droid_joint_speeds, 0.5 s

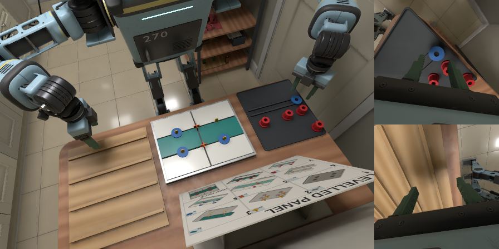R joints 116 74 -88 125 91 -91 -40, 400 -346 106, 1 1 -100, -100 0 -1, 81. L joints 110 72 -89 109 87 -86 -23, 457 396 64, 1 0 -100, 87 50 1, 49. Torso joints 419. Base. Camera 811 -108 701, -50 9 -86, 30 95 -7

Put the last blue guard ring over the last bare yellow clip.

[0.00, 0.00, 0.00, 0.00, 0.00, 0.00, 0.00, 0.26, -0.03, 0.00, -0.01, -0.01, -0.02, 0.04, 0.00, 0.56, 0.000, 0.000, 0.000, 0.000]
